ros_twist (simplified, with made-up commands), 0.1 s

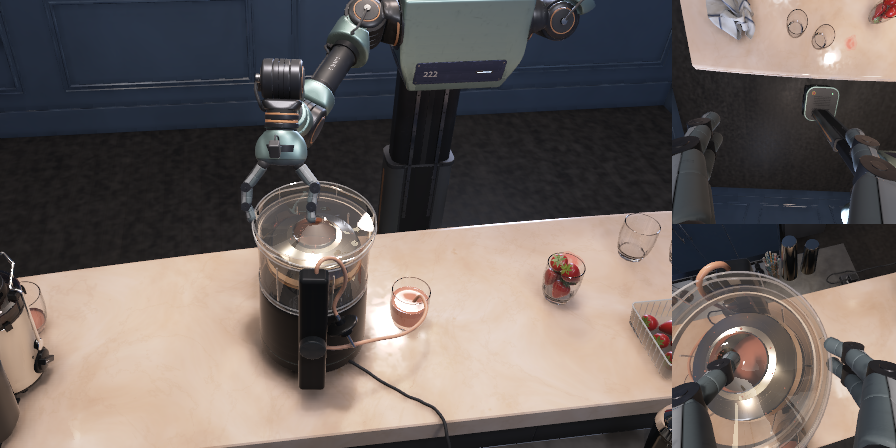R 661 -489 316, 53 -8 -84, -19 -98 -3, 89, tips 0 -55 146, 12 49 147, -12 52 147. L 324 497 517, 0 0 -100, 0 -100 0, 126, tips 0 75 145, 12 -74 147, -12 -74 147. Camera 1631 -563 1119, -75 14 -65, 15 99 4

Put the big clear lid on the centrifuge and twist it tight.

right_twist: {linear: {x: -0.010, y: 0.002, z: -0.005}, angular: {x: 0.00, y: 0.00, z: -0.16}}
right_gripper: {position: 0.074}
right_thumb: {thumb_x: 0.000, thumb_y: 0.000, thumb_z: 0.000}
right_index: {index_x: 0.000, index_y: 0.000, index_z: 0.000}
right_middle: {middle_x: 0.000, middle_y: 0.000, middle_z: 0.000}
left_twist: {linear: {x: 0.000, y: 0.000, z: 0.000}, angular: {x: 0.00, y: 0.00, z: 0.00}}
left_gripper: {position: 0.126}
left_thumb: {thumb_x: 0.000, thumb_y: 0.000, thumb_z: 0.000}
left_index: {index_x: 0.000, index_y: 0.000, index_z: 0.000}
left_middle: {middle_x: 0.000, middle_y: 0.000, middle_z: 0.000}
